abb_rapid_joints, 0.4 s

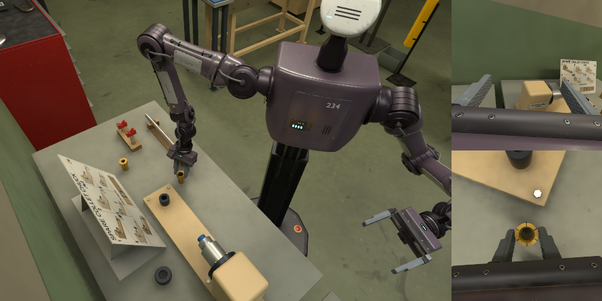R joints 33 106 -126 121 19 -18 -92, 115 -447 879, 29 -6 -96, -22 -97 0, 37. L joints -15 37 32 128 -64 20 -124, 438 198 1238, 53 -84 -12, -83 -54 10, 110. Torso joints 874. Base. Camera 814 -148 1928, -64 -10 -77, -22 98 5
T_ROB_R: MoveAbsJ [33.5,106.1,-125.9,121.1,19.5,-17.7,-92.4], vmax, fine, tool0;
T_ROB_R: g_MoveTo 36.7;
T_ROB_L: MoveAbsJ [-15.0,36.8,32.1,127.6,-64.2,20.3,-124.0], vmax, fine, tool0;
T_ROB_L: g_MoveTo 110.0;
Set_torso [873.7];
Set_base [0.0,0.0,0.0];

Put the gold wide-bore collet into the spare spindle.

T_ROB_R: MoveAbsJ [33.3,108.3,-124.5,122.3,17.5,-16.2,-91.7], vmax, fine, tool0;
T_ROB_R: g_MoveTo 0.0;
